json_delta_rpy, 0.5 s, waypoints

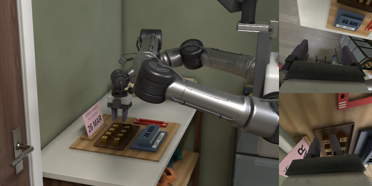R 678 -257 58, 0 0 -100, -100 3 0, 34. L 479 3 297, 0 0 -100, 0 -100 0, 94. Camera 91 1529 815, 25 -91 -32, -96 -27 1

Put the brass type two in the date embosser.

{"right": {"position": {"x": 0.7, "y": 0.5, "z": -14.9}, "rotation": {"roll": 0.0, "pitch": 0.0, "yaw": 0.4}, "grip": 0.15}, "left": {"position": {"x": -0.1, "y": 0.2, "z": 0.0}}}
